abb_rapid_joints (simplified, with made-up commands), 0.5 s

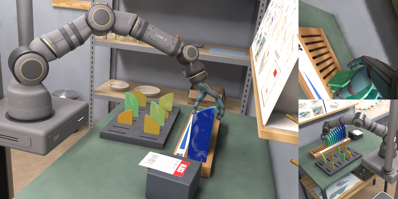R joints -46 51 -25 67 -7 40 24, 594 243 95, -4 -26 -96, 99 15 -8, 73, tips 12 -3 105, 18 81 106, 3 84 105. Torso joints 583. Base. Camera 652 -805 498, -23 91 -34, 96 27 8
MoveAbsJ [-45.8,51.0,-25.5,67.1,-7.4,39.5,24.3], v10, fine, tool0;
g_MoveTo 73.2;
Set_thumb [12.3,-3.2,104.6];
Set_index [17.9,81.2,105.5];
Set_middle [3.1,83.9,105.3];
Set_torso [582.6];
Set_base [0.0,0.0,0.0];

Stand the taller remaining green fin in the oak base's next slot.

MoveAbsJ [-40.1,43.3,-16.0,69.8,-6.6,36.4,4.2], v80, fine, tool0;
g_MoveTo 74.6;
Set_thumb [12.4,-4.3,104.7];
Set_index [17.8,82.3,105.6];
Set_middle [3.6,82.6,105.1];
Set_base [0.1,0.0,0.0];
